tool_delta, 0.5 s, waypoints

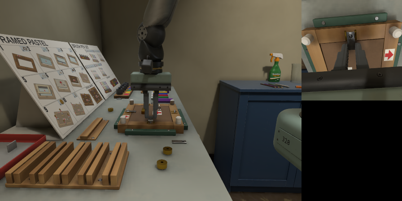R 1 173 551, 0 100 0, -100 0 2, 13. Base. Camera 219, 0 23 97, 100 0 0

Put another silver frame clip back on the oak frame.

R500500507500500500487
